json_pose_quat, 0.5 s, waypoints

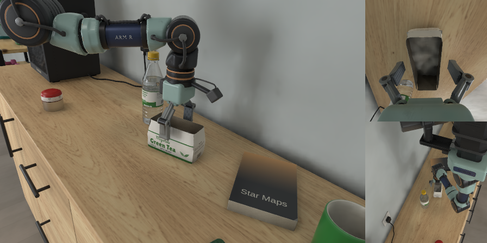R 237 -215 60, 0 0 -100, -96 -29 0, 96. Base. Camera -144 -631 380, 61 64 -46, 74 -67 7
{"arm": {"position": [0.237, -0.215, 0.060], "rotation": [0.002, 0.802, -0.597, -0.001], "gripper": 0.096}, "base": [0.000, 0.000, 0.000]}

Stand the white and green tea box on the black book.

{"arm": {"position": [0.237, -0.215, 0.034], "rotation": [0.003, 0.802, -0.597, 0.000]}}
